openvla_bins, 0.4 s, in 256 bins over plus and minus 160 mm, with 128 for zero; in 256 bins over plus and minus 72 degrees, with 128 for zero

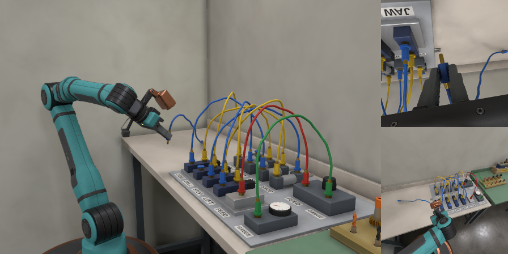R -87 29 1320, 64 55 54, -57 -12 81, 15. Camera 453, -2 -98 -21

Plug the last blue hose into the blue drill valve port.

168 147 58 138 146 117 0
